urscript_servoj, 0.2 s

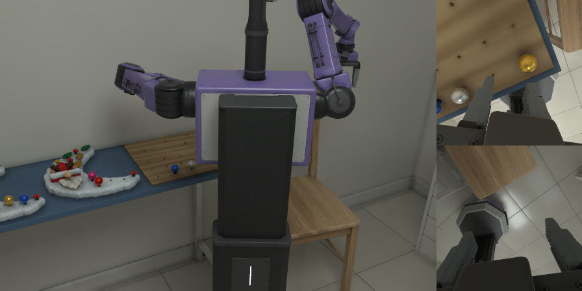R joints 161 -17 -28 108 47 -76 -14, 451 -349 344, 0 0 -100, 0 -100 0, 94. L joints 90 42 71 115 -73 -86 89, 416 120 91, -1 0 -100, -18 -98 0, 41. Torso joints 762. Base. Camera -1256 80 927, 89 2 -45, 2 -100 1
servoj([2.8024, -0.2888, -0.4967, 1.8846, 0.8232, -1.3177, -0.2495]) # right
rq_move(0) # right
servoj([1.5636, 0.7266, 1.2306, 2.0005, -1.2759, -1.5023, 1.5475]) # left
rq_move(143) # left
set_torso([0.762])
set_base([0.000, 0.000, 0.0000])

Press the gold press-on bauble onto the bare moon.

servoj([2.8048, -0.2906, -0.4950, 1.8877, 0.8241, -1.3182, -0.2489]) # right
servoj([1.5153, 0.6085, 1.2341, 1.8801, -1.3092, -1.4563, 1.5388]) # left
